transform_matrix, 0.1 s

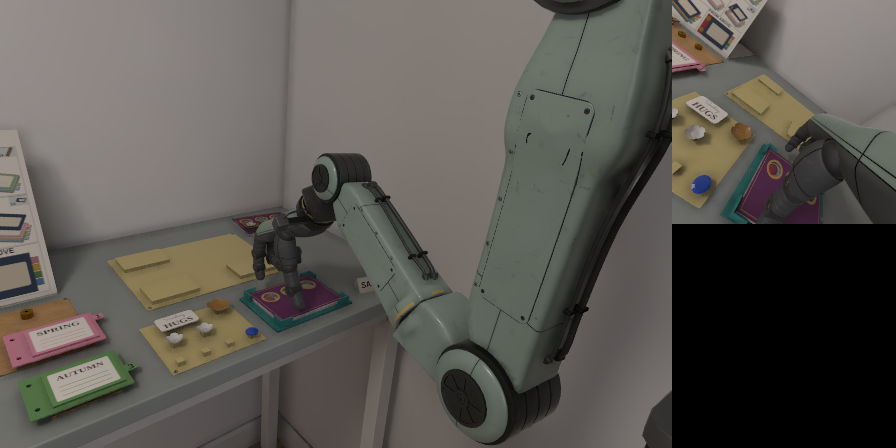R 529 1 42, 0 0 -100, 100 6 0, 70, tips 19 -6 148, 20 113 150, 8 53 89, -13 48 80. Base. Camera -110 393 461, 72 -58 -37, -60 -80 8
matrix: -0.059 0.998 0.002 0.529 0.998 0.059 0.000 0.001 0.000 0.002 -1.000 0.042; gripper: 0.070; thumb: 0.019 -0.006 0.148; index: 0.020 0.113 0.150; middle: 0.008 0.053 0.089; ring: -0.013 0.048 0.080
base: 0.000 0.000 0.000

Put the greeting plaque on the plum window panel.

matrix: -0.059 0.998 0.003 0.531 0.998 0.059 0.000 0.018 0.000 0.003 -1.000 0.041; gripper: 0.059; thumb: 0.019 0.001 0.149; index: 0.019 0.103 0.150
